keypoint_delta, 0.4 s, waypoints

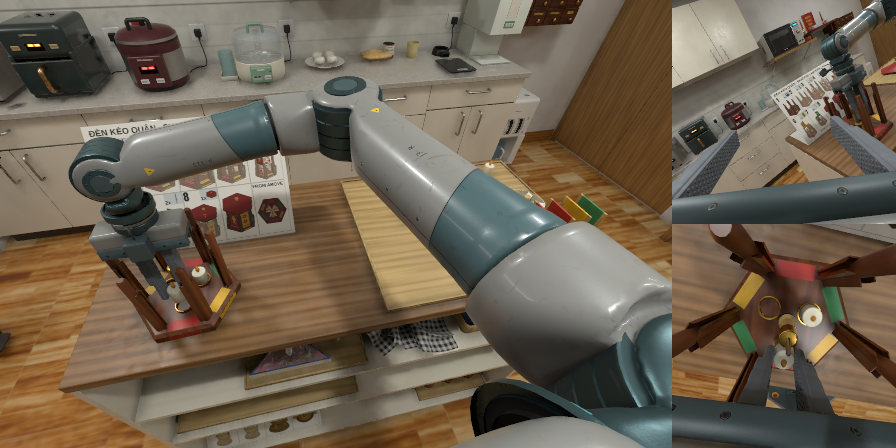R -304 500 329, 2 100 -8, 97 0 26, 27. L -608 290 64, 24 7 97, 92 31 -25, 128. Base. Head -28 45. Camera 582, 0 70 71, 100 0 0

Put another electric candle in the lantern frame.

R501529500504499501495499498 L500500500 B500500500
